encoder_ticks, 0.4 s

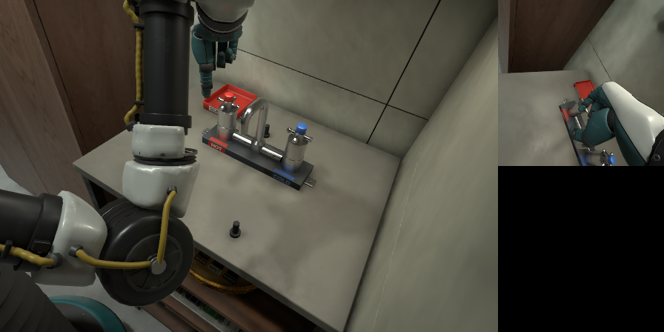R joints 36 38 119 62 -107 -4, 481 -295 228, 0 0 -100, 82 58 0, 18, tips 15 23 125, 15 70 125, 6 44 75, -10 40 67, -21 39 60. Torso joints 353. Base. Camera 73 -540 500, 68 23 -70, 43 -90 11
2457,2476,3397,2753,831,2006,18,15,23,125,15,70,125,6,44,75,-10,40,67,-21,39,60,353,0,0,2048

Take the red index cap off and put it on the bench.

2474,2436,3359,2718,819,1966,18,15,24,124,15,70,125,6,44,75,-10,40,66,-21,40,60,353,0,0,2048
